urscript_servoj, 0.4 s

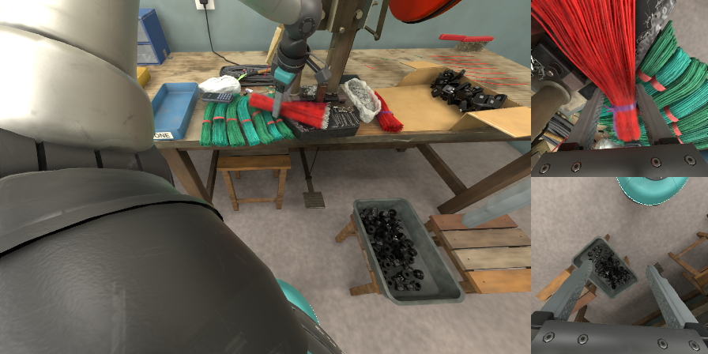R joints 104 48 -81 122 -72 101 -104, 318 -129 130, 0 0 -100, 0 100 0, 80. L joints -45 135 27 97 101 -63 139, 454 348 49, 15 26 -95, -96 -20 -20, 46. Torso joints 23. Camera 65 50 344, 44 41 -80, 68 -74 0
servoj([1.8091, 0.8394, -1.4208, 2.1256, -1.2582, 1.7598, -1.8133]) # right
rq_move(0) # right
servoj([-0.7907, 2.3537, 0.4716, 1.6856, 1.7556, -1.1024, 2.4271]) # left
rq_move(109) # left
set_torso([0.023])

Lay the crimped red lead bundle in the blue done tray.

servoj([1.8091, 0.8402, -1.4207, 2.1265, -1.2581, 1.7597, -1.8132]) # right
servoj([-0.6628, 2.3054, 0.4696, 1.7485, 1.7821, -1.1803, 2.3397]) # left
rq_move(139) # left
